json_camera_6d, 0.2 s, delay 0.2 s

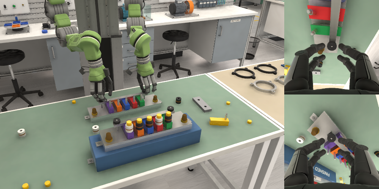R -174 6 1108, 14 87 48, 31 -50 81, 34, tips 18 -25 147, 18 25 147, -18 25 147, -18 -25 147. L 27 -30 1193, 14 81 57, -41 -47 78, 34, tips 19 25 147, 18 -25 146, -18 -25 147, -18 25 147. Base. Camera 680, 0 -85 -52
{"right": {"position": [-0.174, 0.006, 1.108], "rotation": [-0.939, -0.033, 0.343, 0.314, -0.496, 0.810], "gripper": 0.034, "thumb": [0.018, -0.025, 0.147], "index": [0.018, 0.025, 0.147], "middle": [-0.018, 0.025, 0.147], "ring": [-0.018, -0.025, 0.147]}, "left": {"position": [0.027, -0.030, 1.193], "rotation": [-0.900, 0.341, -0.270, -0.413, -0.473, 0.779], "gripper": 0.034, "thumb": [0.019, 0.025, 0.147], "index": [0.018, -0.025, 0.146], "middle": [-0.018, -0.025, 0.147], "ring": [-0.018, 0.025, 0.147]}, "base": [0.000, 0.000, 0.000]}

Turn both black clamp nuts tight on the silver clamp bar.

{"right": {"position": [-0.177, 0.001, 1.122], "rotation": [-0.830, 0.407, -0.382, -0.544, -0.437, 0.716], "gripper": 0.034, "thumb": [0.018, -0.025, 0.147], "index": [0.018, 0.025, 0.147], "middle": [-0.018, 0.025, 0.147], "ring": [-0.018, -0.025, 0.147]}, "left": {"position": [0.016, -0.034, 1.202], "rotation": [-0.258, 0.624, -0.737, -0.965, -0.134, 0.224], "gripper": 0.034, "thumb": [0.019, 0.026, 0.147], "index": [0.018, -0.026, 0.146], "middle": [-0.018, -0.025, 0.147], "ring": [-0.018, 0.025, 0.147]}, "base": [0.000, 0.000, 0.000]}
